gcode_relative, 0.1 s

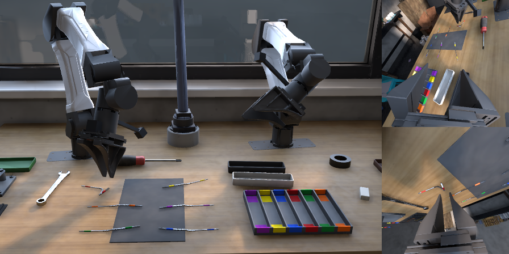R 279 -216 45, 44 -20 -87, 56 82 9, 19. L 230 146 171, 41 -77 -50, -83 -9 -54, 75. Camera 1215 -147 505, -93 13 -35, 14 99 0

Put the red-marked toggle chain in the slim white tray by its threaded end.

T1 G91 G1 X0.9 Y-2.1 Z-7.6 A-0.2 B0.5 C0.3 S15.1
